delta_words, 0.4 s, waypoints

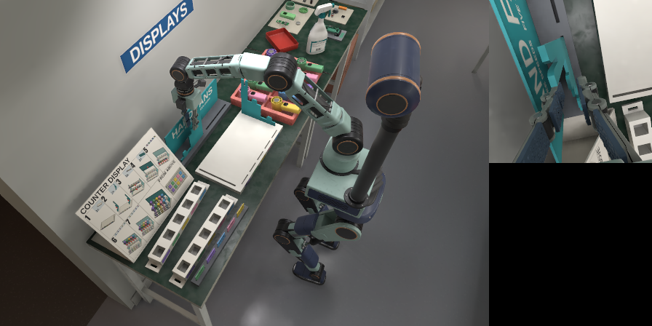R -219 1103 995, -1 100 1, 89 1 -46, 22. Base. Camera 1266, 0 81 59, 100 0 0

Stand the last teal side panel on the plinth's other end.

R down 51 tipaway 0 B500500500
